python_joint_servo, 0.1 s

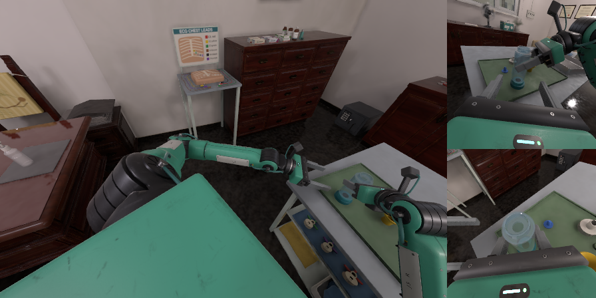R joints 34 13 -33 107 -150 73 4, 663 -13 102, 61 51 -60, 64 -77 0, 51. L joints 37 48 -56 116 -126 15 3, 590 75 111, 57 -81 -17, -82 -58 1, 80. Torso joints 565. Base. Camera 106 64 578, 44 55 -71, 78 -63 0
right.servo_j([0.587, 0.225, -0.569, 1.861, -2.615, 1.270, 0.072])
right.gripper.move(0.051)
left.servo_j([0.645, 0.841, -0.981, 2.019, -2.203, 0.259, 0.058])
left.gripper.move(0.080)
torso.move(0.565)
base.move(0.000, 0.000, 0.000)

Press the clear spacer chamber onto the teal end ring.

right.servo_j([0.565, 0.234, -0.571, 1.857, -2.619, 1.241, 0.063])
right.gripper.move(0.041)
